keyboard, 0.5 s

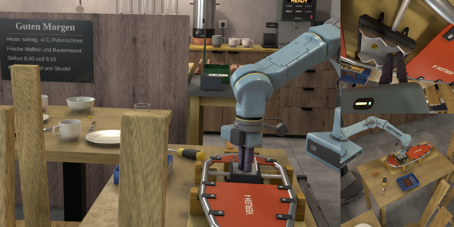R 187 371 1127, -1 100 0, 56 0 -83, 9. Base. Camera 445, 0 21 98, 100 -2 0

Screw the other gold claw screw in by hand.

> a5 w1 e60 x9
